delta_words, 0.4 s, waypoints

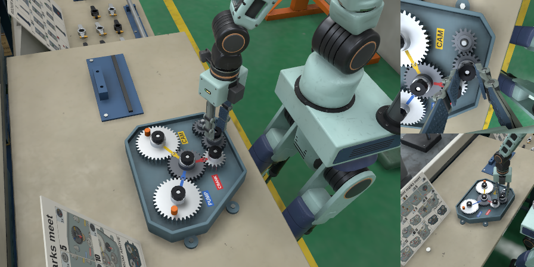R 90 726 652, 0 100 1, 71 0 70, 31. Base. Camera 828, 5 75 65, 100 -7 0

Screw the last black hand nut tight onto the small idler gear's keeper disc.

R tipaway 0 open 15
